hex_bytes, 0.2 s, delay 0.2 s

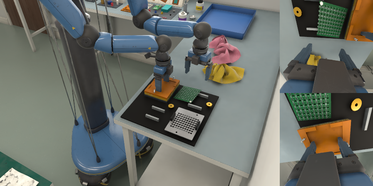R 74 772 962, 0 100 1, -50 1 -87, 75. L 240 729 979, 0 100 0, -80 0 60, 94. Base. Camera 822, -3 65 76, 100 5 0

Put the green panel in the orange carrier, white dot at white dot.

8E28737327DB85A508A0583382E8D593580E7E36CF800800800
